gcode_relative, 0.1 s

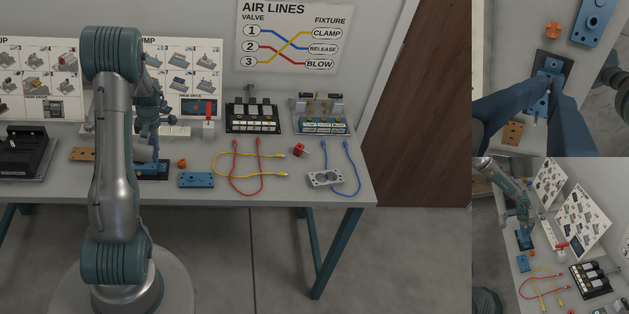R 496 139 935, 0 -1 -100, -95 -30 0, 6. Camera -329 -312 1928, 66 14 -73, 27 -96 6

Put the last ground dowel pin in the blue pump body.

G91 G1 X-0.3 Y0.3 Z0.3 A0.5 B0.5 C0.0 S0.1
